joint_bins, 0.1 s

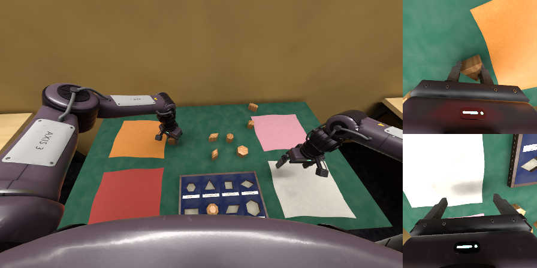R joints 77 82 -97 108 -71 -8 116, 379 -401 909, 0 0 -100, 0 100 0, 110. L joints 86 17 -126 64 -55 12 112, 561 154 830, 0 0 -100, 50 87 0, 40. Torso joints 803. Base. Head 0 54. Camera 129 -2 1504, 58 0 -82, 0 -100 0

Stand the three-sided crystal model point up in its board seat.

128 128 128 128 128 128 128 255 132 130 130 133 125 128 129 78 128 128 128 128 128 128
